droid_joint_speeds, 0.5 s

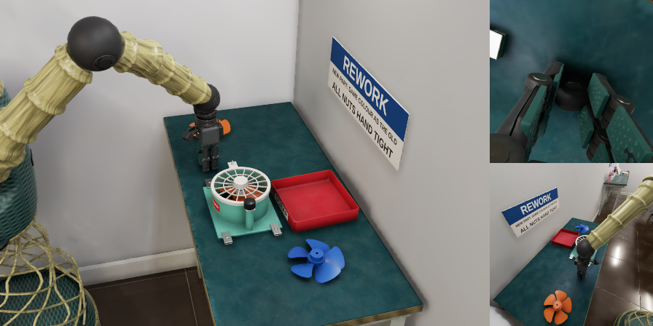R joints 140 18 25 107 -40 -48 39, 718 -145 24, 0 0 -100, -1 100 0, 28. Torso joints 463. Camera 319 -1510 1025, 29 76 -58, 93 -36 0

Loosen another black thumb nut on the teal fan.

[0.02, 0.01, 0.00, 0.00, 0.01, -0.02, 0.00, 0.55, 0.000]
